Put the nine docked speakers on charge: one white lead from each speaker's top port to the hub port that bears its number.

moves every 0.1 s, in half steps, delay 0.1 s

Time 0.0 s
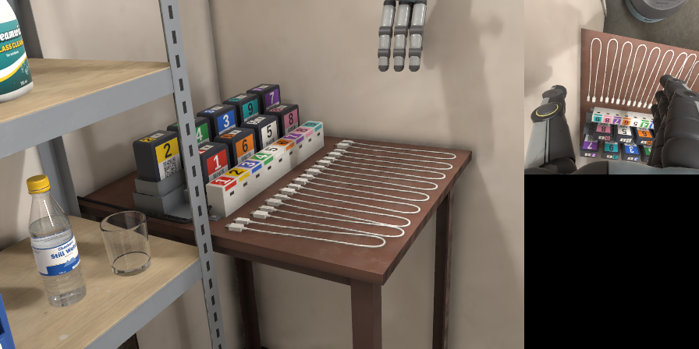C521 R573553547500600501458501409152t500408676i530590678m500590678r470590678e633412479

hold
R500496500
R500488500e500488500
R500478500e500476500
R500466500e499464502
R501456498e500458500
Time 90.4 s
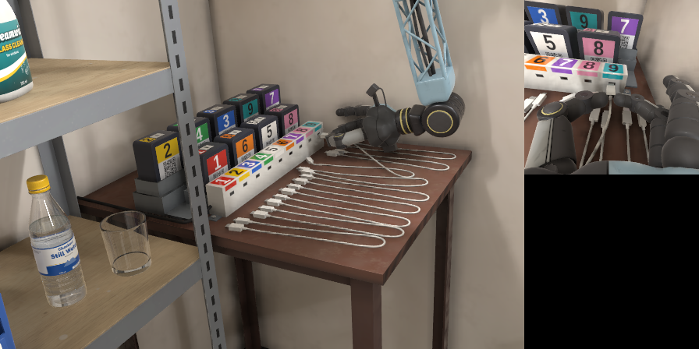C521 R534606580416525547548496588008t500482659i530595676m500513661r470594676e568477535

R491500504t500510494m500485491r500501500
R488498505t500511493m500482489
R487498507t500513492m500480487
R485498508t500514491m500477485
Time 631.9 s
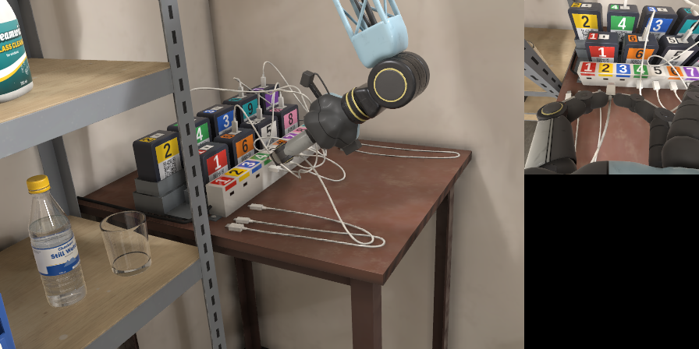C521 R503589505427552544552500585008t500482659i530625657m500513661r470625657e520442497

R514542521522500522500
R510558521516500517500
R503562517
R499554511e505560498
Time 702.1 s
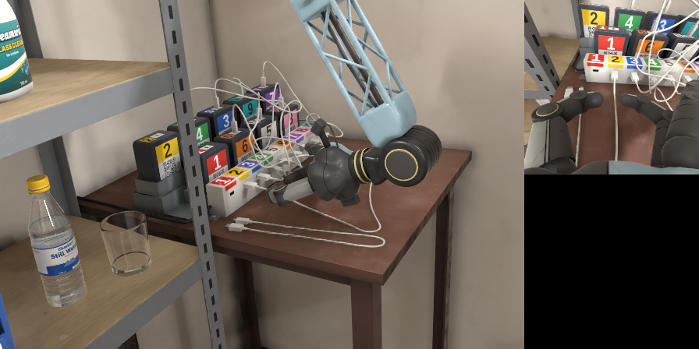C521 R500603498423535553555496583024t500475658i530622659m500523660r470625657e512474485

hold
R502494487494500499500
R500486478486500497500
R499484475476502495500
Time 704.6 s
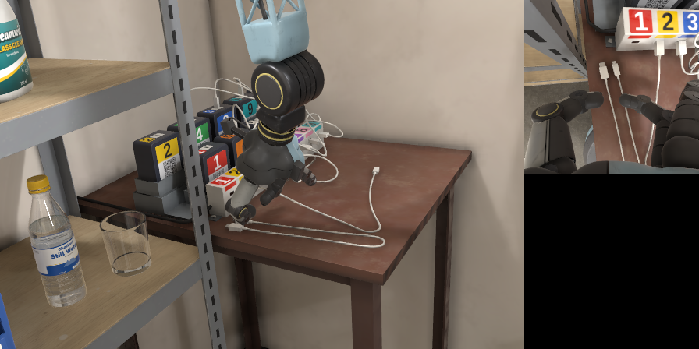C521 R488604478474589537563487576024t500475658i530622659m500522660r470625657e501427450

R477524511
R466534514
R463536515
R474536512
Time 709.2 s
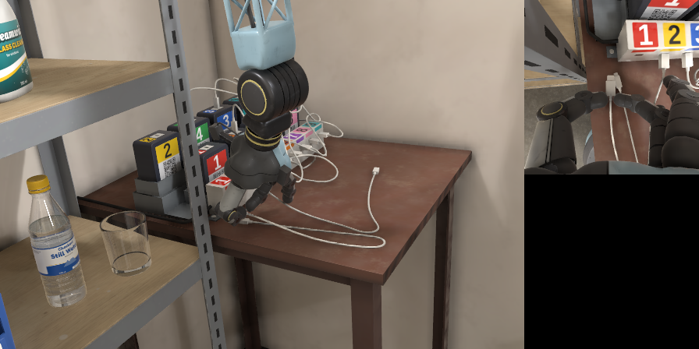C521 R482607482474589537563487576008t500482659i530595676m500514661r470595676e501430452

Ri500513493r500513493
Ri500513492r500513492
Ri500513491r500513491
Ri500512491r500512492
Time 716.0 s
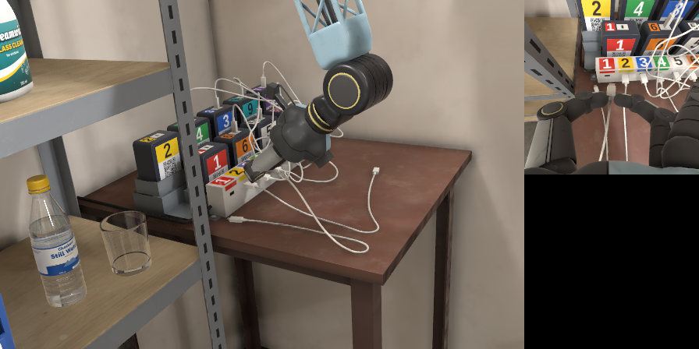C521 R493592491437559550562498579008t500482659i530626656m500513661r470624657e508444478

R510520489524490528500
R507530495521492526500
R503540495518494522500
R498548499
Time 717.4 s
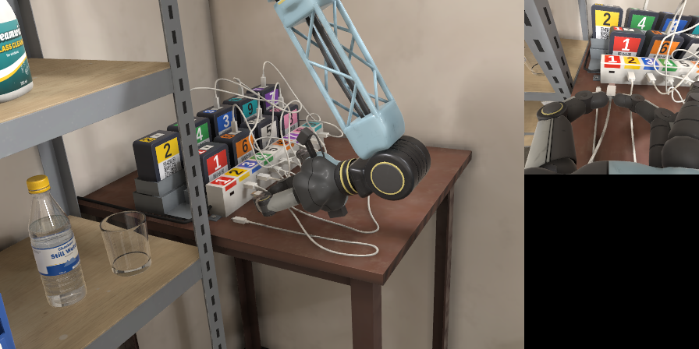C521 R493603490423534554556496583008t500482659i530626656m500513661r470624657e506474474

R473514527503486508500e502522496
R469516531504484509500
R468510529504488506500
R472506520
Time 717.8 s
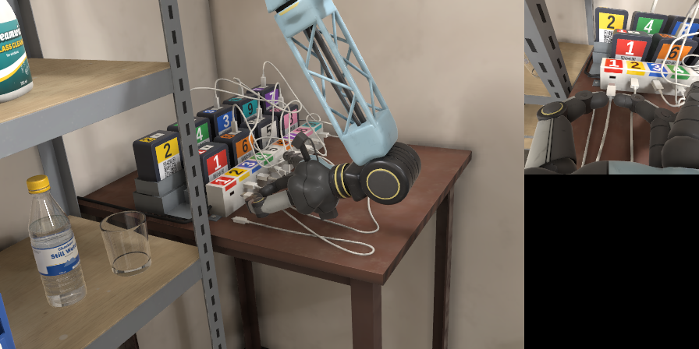C521 R487606495416528547548496588008t500482659i530626656m500513661r470624657e507478473

R480502513
R487500509
R493500505
hold
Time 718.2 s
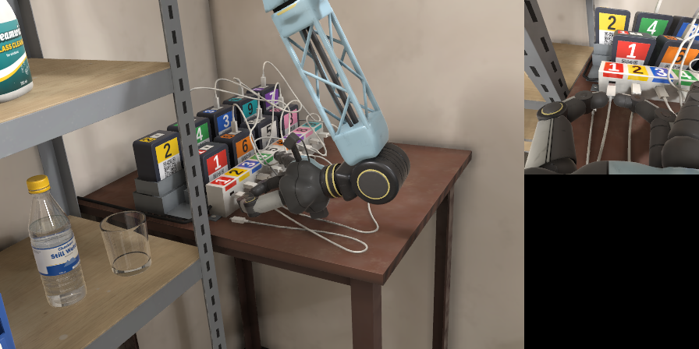C521 R484606497416528547548496588008t500482659i530626656m500513661r470624657e507477474

hold
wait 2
R497498501
hold
R497498501
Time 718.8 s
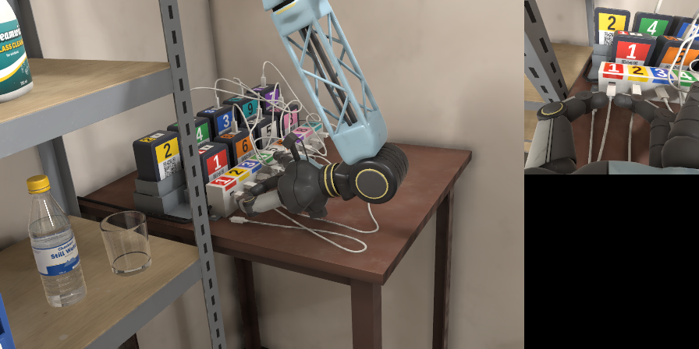C521 R483606497416528547548496588008t500482659i530626656m500513661r470624657e507477474

hold
R499498502
hold
hold
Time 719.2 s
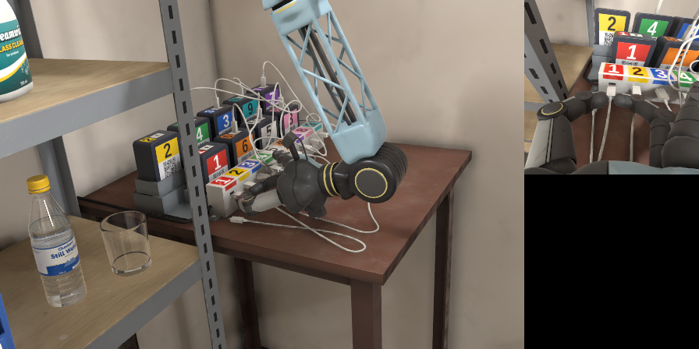C521 R483606497416528547548496588008t500482659i530626656m500513661r470624657e507476474

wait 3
R499500502
R496500503
R496500504
R494500504
R493500505
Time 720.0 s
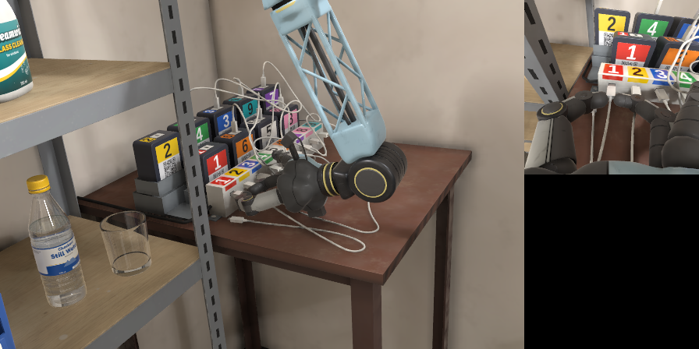C521 R483606498416528547548496588008t500482659i530626656m500513661r470624657e507476474

R491500504
hold
hold
hold
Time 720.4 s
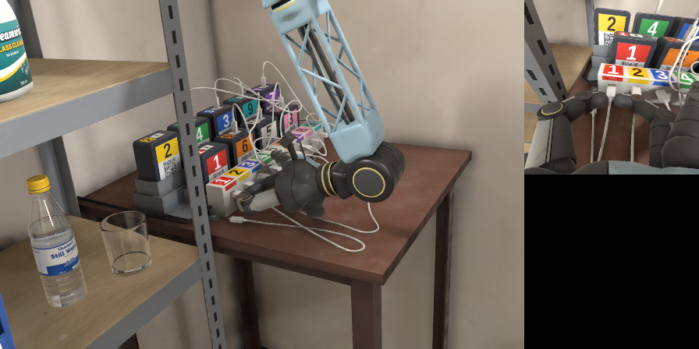C521 R482606498416528547548496588008t500482659i530626656m500513660r470624657e507476474

R493500505501500503500
R490500506
R489500508502500505500
R487500509r500502498
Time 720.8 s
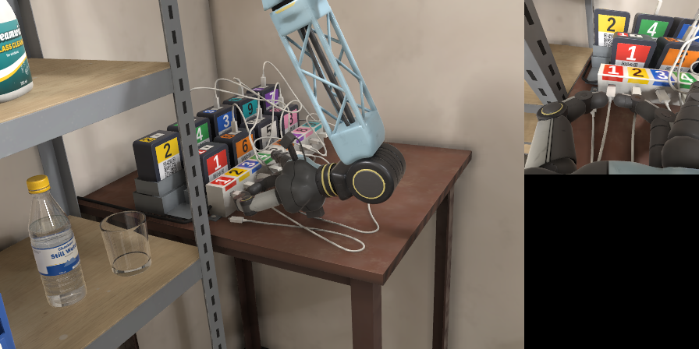C521 R482606498416527547548497587008t500482659i530626656m500513660r470624657e507477474

R486502511503498504500
R483500512503498504500
R482502513
R482500513501500503500
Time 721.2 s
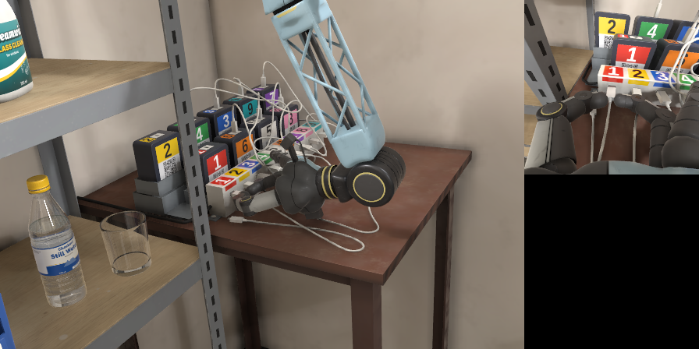C521 R482606499415525547548497588009t500482658i530626656m500514659r470626655e507479474

R483500512
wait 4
R482500513
R481500515
R480500517
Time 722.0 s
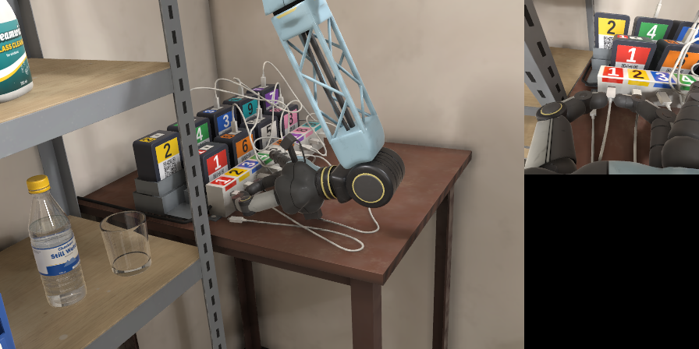C521 R481606499415524547548497588009t500482658i530626656m500514659r470626655e508479475

R479500516
R481500515
R479500516e496496494
R479500516
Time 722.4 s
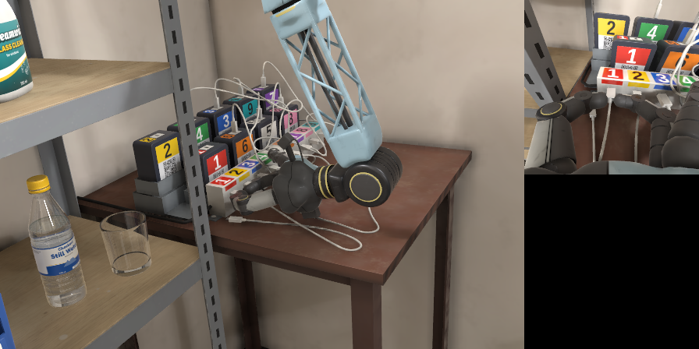C521 R481605499415524547548497588009t500482658i530626656m500514659r470626655e507478475

hold
hold
hold
R485502513
R490502506
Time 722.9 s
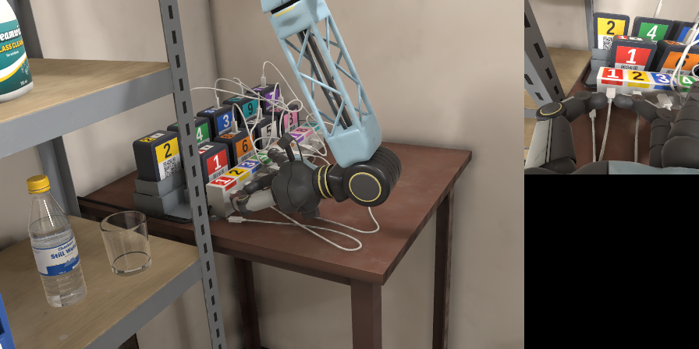C521 R480605499416525548548497588009t500481657i530626656m500514659r470626655e507478474

R496504503
R500504500
R500504500
R500504500
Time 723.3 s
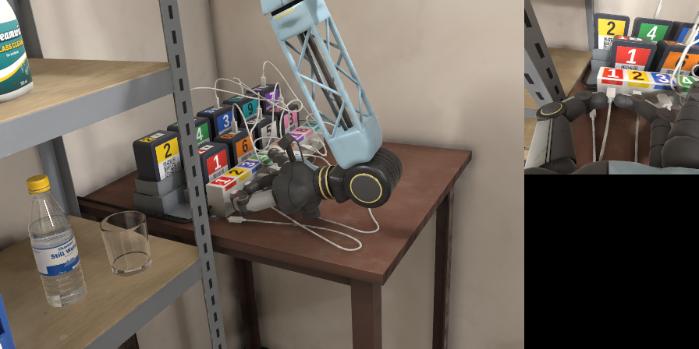C521 R481605499415524547548497588009t500482658i530626656m500514660r470626655e507479474

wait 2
Rt500498499i500499501m500504500r500498502
R501502498t500493500m500509500
R504500497t500491499m500511500
R506498496t500493500m500512501
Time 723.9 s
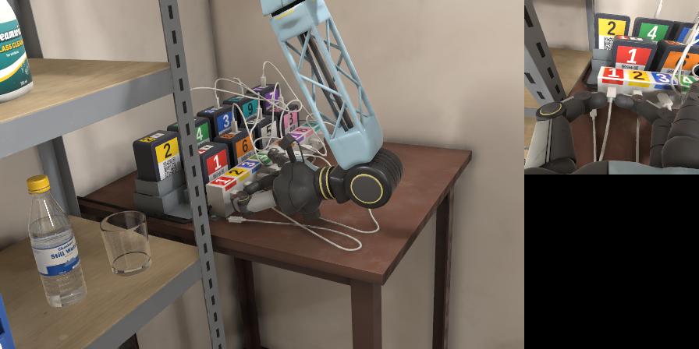C521 R481605499415524547548497588018t500478658i530625657m500519659r470625657e507479473

R509498496t500498500m500509501
R513496491499502497500m500503500
R521494484496504494500m500498500
R527490478496504491500m500496500
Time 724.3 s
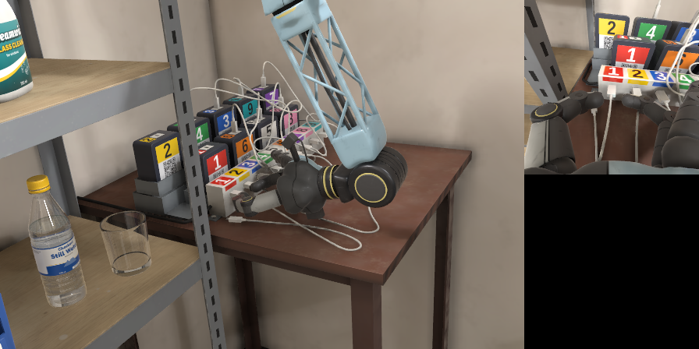C521 R484605497416526548549497587027t500476658i530625657m500526660r470624657e507477474

R537488471495504488500m500496500
R541484467494506486500e491466491
R539484466493506487500
R529486472496504491500
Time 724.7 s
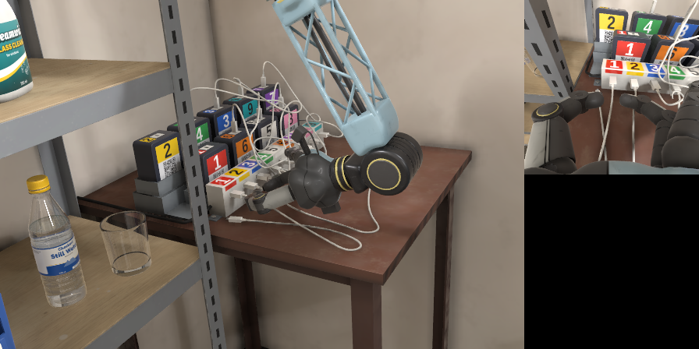C521 R492602491421535550552496585023t500476658i530625657m500522660r470624657e506471473

R516492486498502495500
R506498496499500497500
R500500500
hold
hold
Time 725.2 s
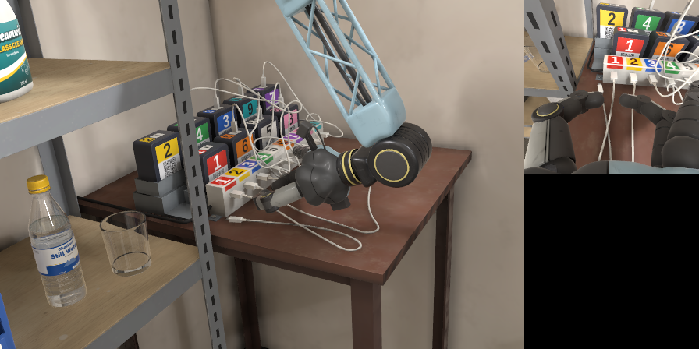C521 R494601489422538550552496585023t500476658i530625657m500522660r470624657e505470473

R502496501496502487500t500502500m500497500
R503492504491504473500t500500499m500498499
R499488506488506465500t500505497i500497502m500491496r500496503
R498494508488506465500t500502500i500499500m500498500r500501500
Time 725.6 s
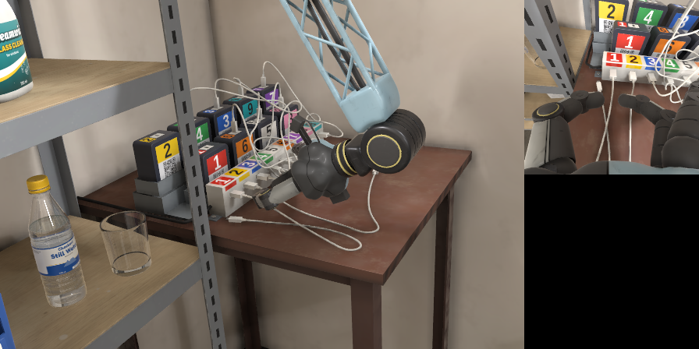C521 R494601489429551550553492584019t500477657i530624658m500519659r470624658e505458473

R494500508488506465500t500501500m500497500r500501500e500412491
R494504508488506465500t500506498i500496503m500491497r500496503e500416487
R493506505488506465500t500501501i500502499m500501501r500501500e500422482
R493506505487506462500t500503499i500499501m500496499r500499501
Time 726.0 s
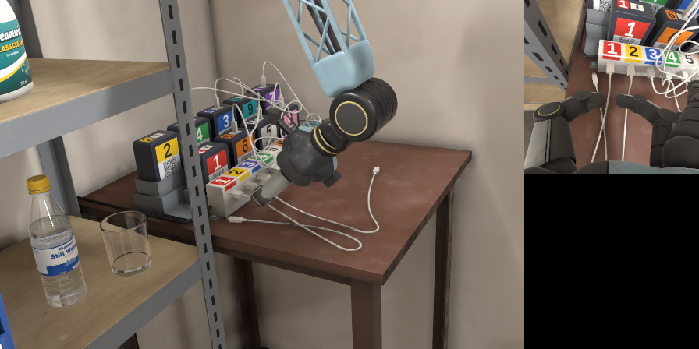C521 R493602491445569548554486583008t500481656i530622659m500512657r470619662e505443471

R493506505487506462500t500499502i500503498m500506503
R490506506489506463500t500499501r500504496
R494508504488506465500
R492508503488506465500
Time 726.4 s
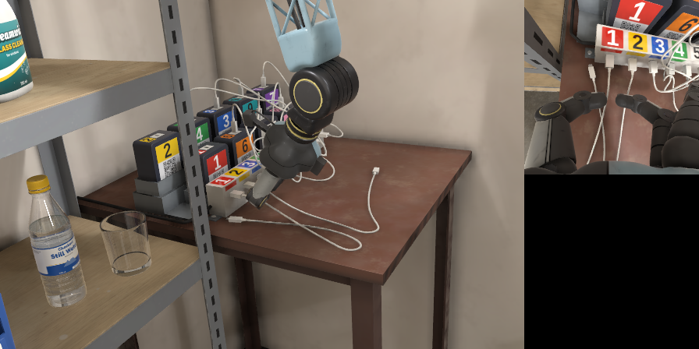C521 R492604492466583543553479582014t500480658i530625657m500517660r470622659e505431466

R495508506487506462500r500504496
R494510504488506465500r500503497
R492518503491504473500
R493528501495502482500
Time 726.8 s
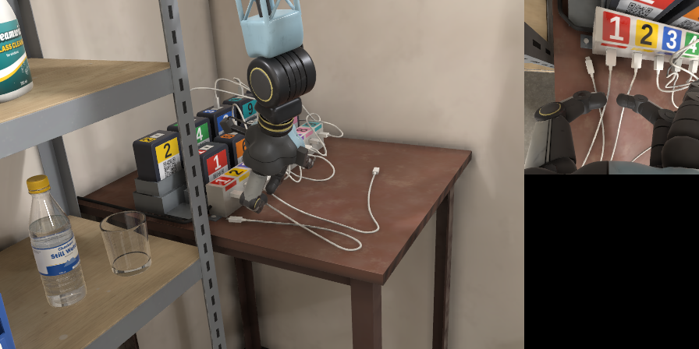C521 R492606492485591538551474582015t500480658i530625657m500518660r470621660e503428457

R496530503
R498524504r500503497
R501516503
hold
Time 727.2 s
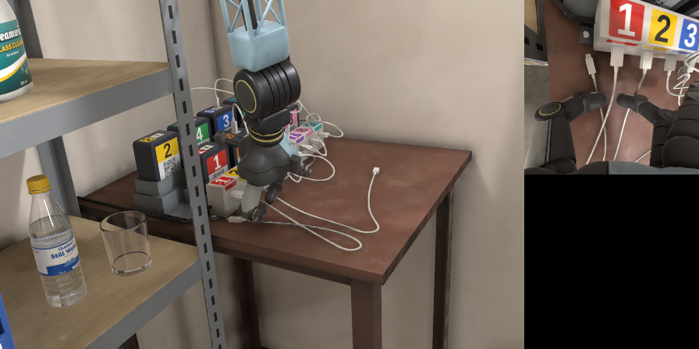C521 R491611493490592537550472582015t500480658i530625657m500518660r470620661e500433449

R500500500r500503497
hold
Rr500503497
Rr500503497
Rr500503497
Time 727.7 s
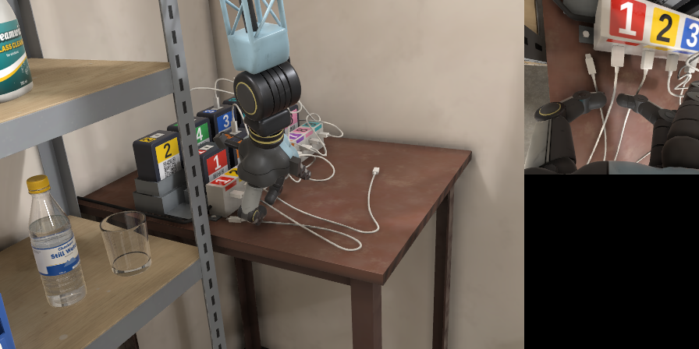C521 R491611493490592537550472582015t500480658i530625657m500518660r470617664e499434449

hold
Rr500505496
R500504500r500506495
R502512501
R502516501r500505496
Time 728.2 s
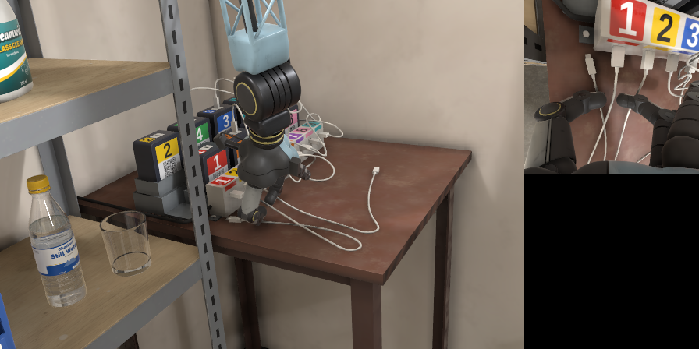C521 R491612493490592537550472582015t500480658i530625657m500518660r470618663e499435449

R501516503r500505496
R502510501r500505496
R503506499r500503497
R504506496
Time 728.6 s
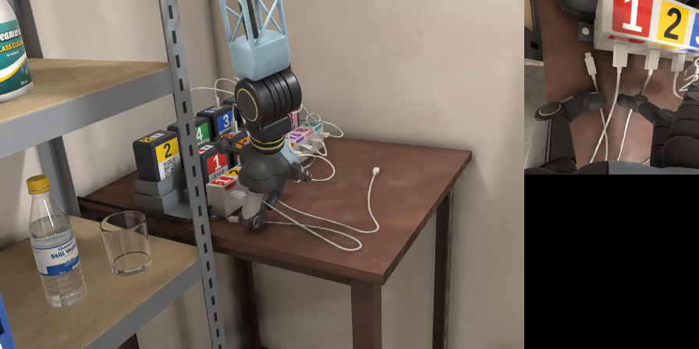C521 R491614493490592537550472582014t500480657i530625657m500518660r470623659e499436450

R507504490r500502498
R511504483t500498502
R515504474
R518502469t500497503
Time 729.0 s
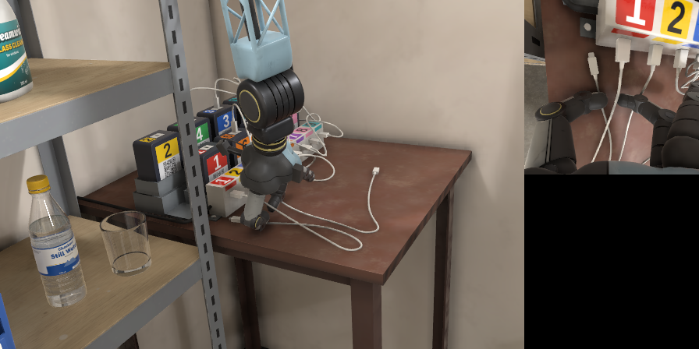C521 R492614491490592537550473582013t500482656i530625657m500518660r470624657e499436450

R518502464
R518502464t500496503e495502475
R518504464t500496503e494502472
R515504470
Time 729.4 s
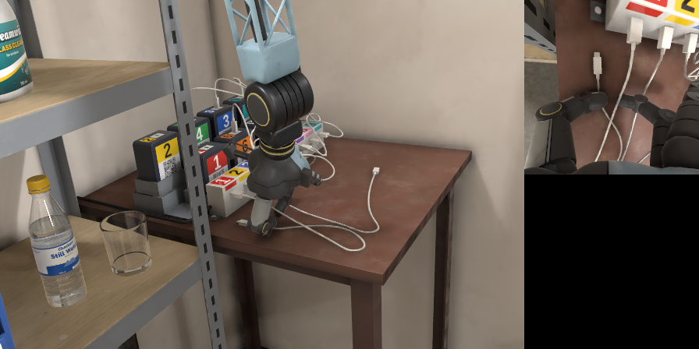C521 R496614484490592537550473582013t500482657i530625657m500518660r470625657e499436447

R513504473t500495503
R512504479
Rt500494504
hold
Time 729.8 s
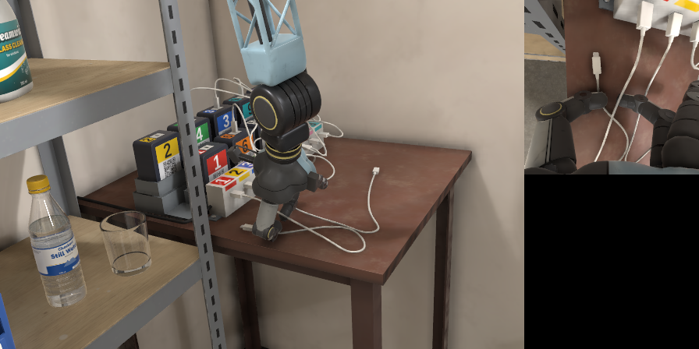C521 R498614480490592537550473582014t500481657i530625657m500518660r470625657e498436445

hold
Rt500494504
hold
Rt500493504
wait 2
R502498501t500492504m500501500
R504492504t500491504
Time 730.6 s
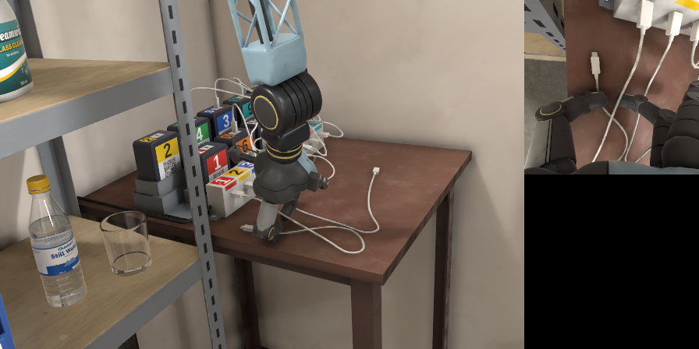C521 R498614480490592537550473582015t500480658i530625657m500518660r470625657e498435445

R508488515
R513482524500500500500
R506466519498498504500t500500499
R496452504496496512500t500504498
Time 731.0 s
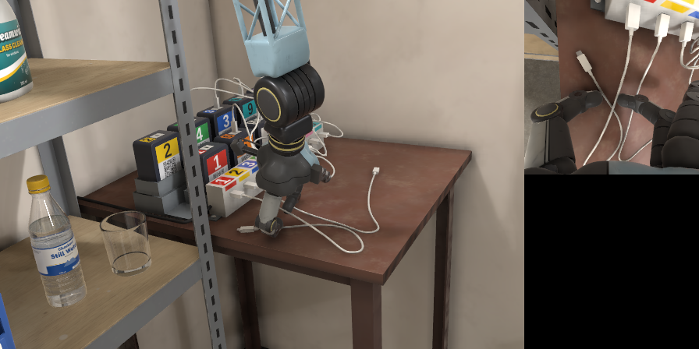C521 R500610483489593536550473583023t500473661i530625657m500519660r470625657e500431450

R482462482496492521500t500506497
R471484463496490527500
R471498459494490526500
R476500468496492522500
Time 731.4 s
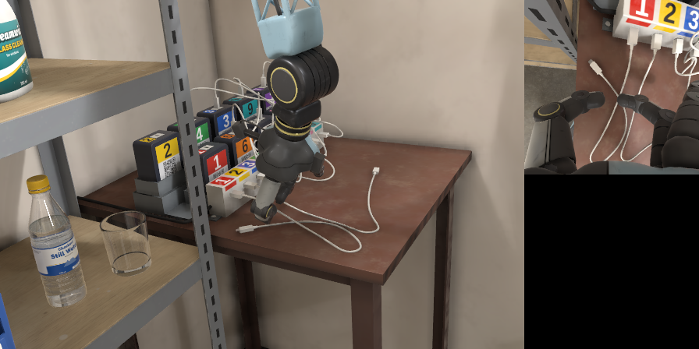C521 R495605479475591533549482586018t500478658i530625657m500519660r470625657e504427460

R488500483
R495502493499498506500
hold
hold
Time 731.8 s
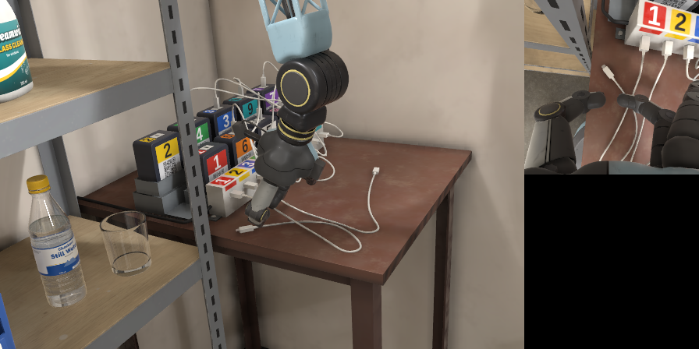C521 R493605476467589531547487587017t500478658i530625657m500519660r470625657e506429467

hold
R488510505500502500500t500496500m500504500
R476520513t500495500m500505500
R463530520500504500500m500505500
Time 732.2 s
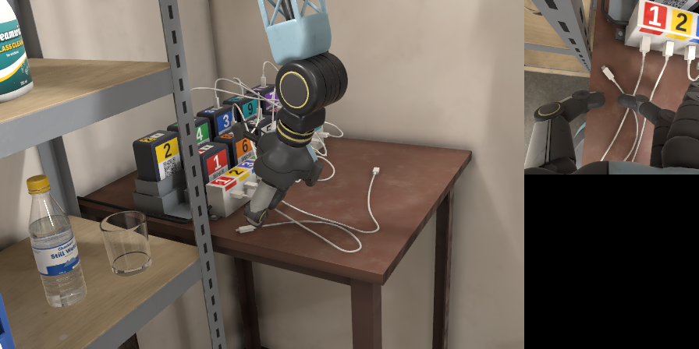C521 R491606476467589532548487587020t500477658i530625657m500520660r470625657e506430467

R461534521498506499500e491528491
R470534516
R483530512
R496522509
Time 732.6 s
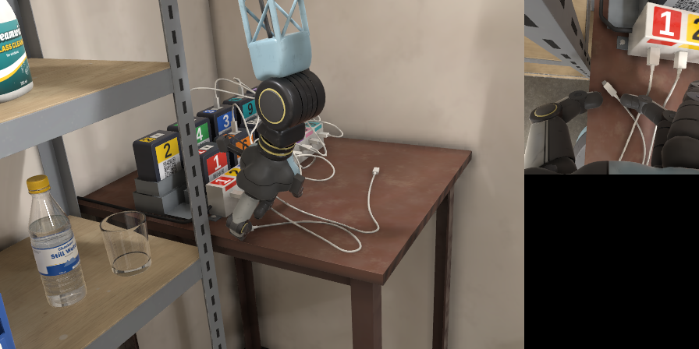C521 R484613480469589532550487585027t500474658i530625657m500524660r470625657e504436466

R497516505
R499508502
hold
hold
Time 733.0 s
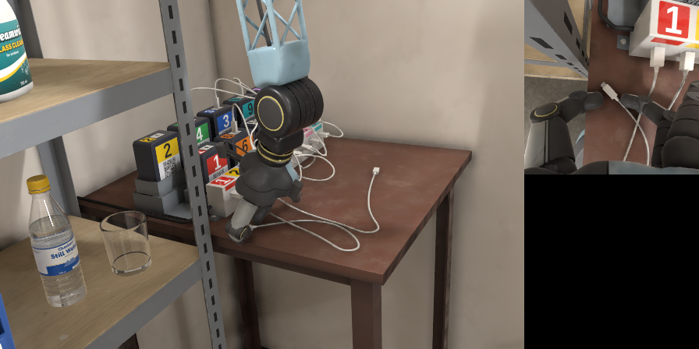C521 R484615481468589532550488585026t500475657i530625657m500524660r470625657e504438466

hold
Rt500498502
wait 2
R500504504t500498502
R499504506t500497502
hold
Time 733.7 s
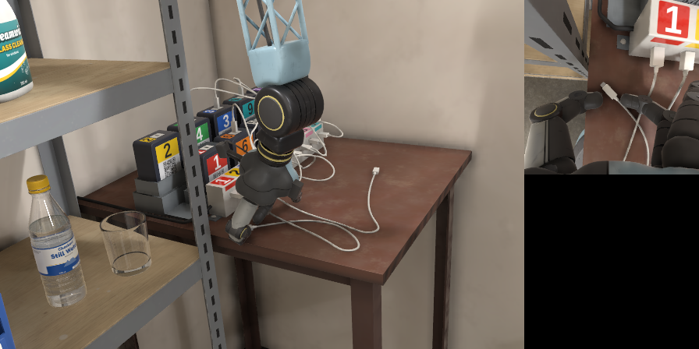C521 R484615481468589531550488586027t500474657i530625657m500524660r470625657e504438467

Rt500497503
Rt500498503
hold
Rm500500499
Rt500502501m500496500
Rt500504501m500495500
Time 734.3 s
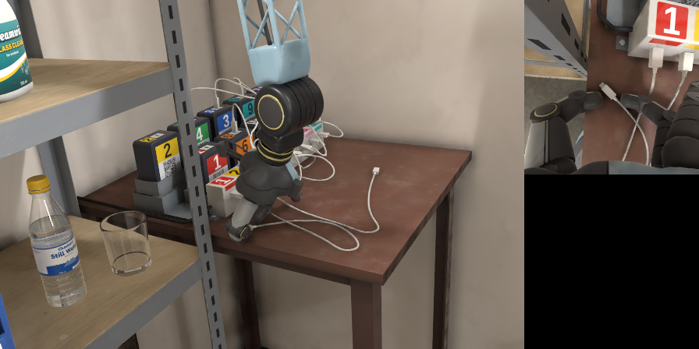C521 R484615481468590531550488586027t500474658i530625657m500524660r470625657e504438468

Rt500504500
Rt500503500m500495500
Rt500503501m500495500
Rm500495500
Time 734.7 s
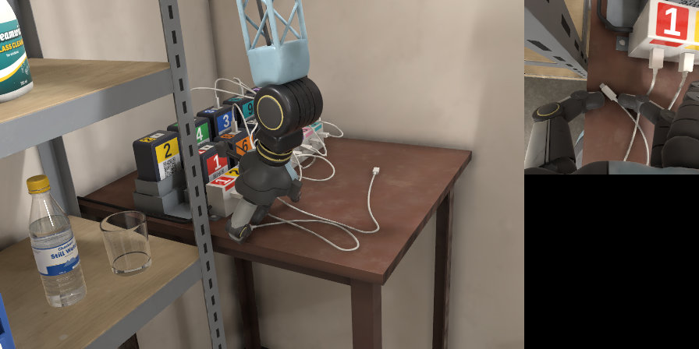C521 R484615481468589531550488585018t500477657i530625657m500519660r470625657e504438467

Rt500503501m500495500
Rt500503501m500495500
Rt500504500m500495500
Rm500495500
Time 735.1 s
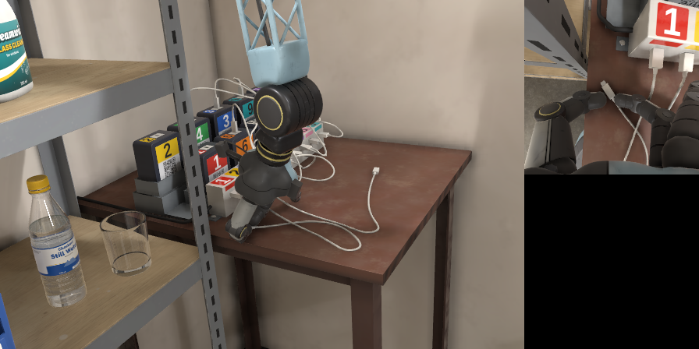C521 R484615481468589531550488585010t500480657i530625657m500513660r470625657e504438467

Rt500501499m500496498
Rt500507497i500497503m500488493r500495505
Rt500512494i500493506m500481487r500493506
Rt500513493i500491508m500478486r500493506
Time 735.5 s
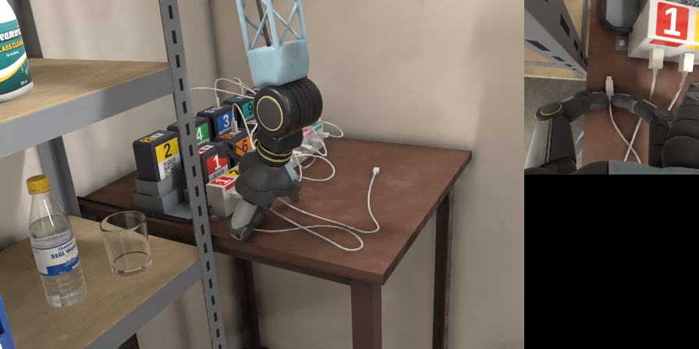C521 R484615482468589532550488585005t500482657i530623658m500510660r470623659e504438467

Rt500514493i500492507r500492506
Ri500492506r500492506
Ri500492506m500478485r500492506
Rt500515492i500493505m500477485r500492505
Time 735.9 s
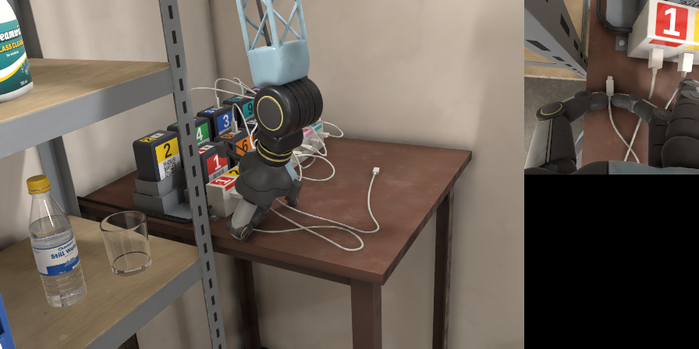C521 R484615482468589532551487585004t500482658i530615665m500510660r470614666e504438467

R500504500i500493505r500492505
Rr500492505
Rr500492505
hold
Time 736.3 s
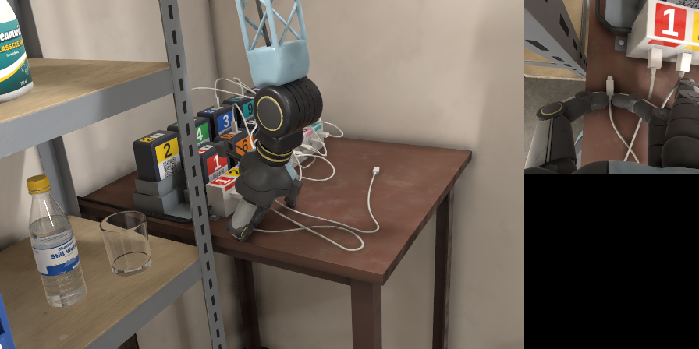C521 R484615482469589533551487585004t500483658i530613667m500510661r470610668e504438466

Rm500476484r500492505
hold
hold
Rt500515491i500505496r500512491
